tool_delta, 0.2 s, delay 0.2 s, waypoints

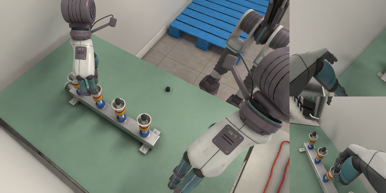R -193 604 453, -1 100 1, -8 1 -100, 23, tips 21 36 153, 34 80 155, 9 79 154. L 112 471 132, 0 100 0, 77 0 64, 119, tips 21 13 152, 30 -130 154, 6 -130 154. Base. Camera 794, -1 83 55, 100 2 0

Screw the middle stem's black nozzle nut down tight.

R501500501499501444501t500501500i500500500m500500500 L500500500 B500500500
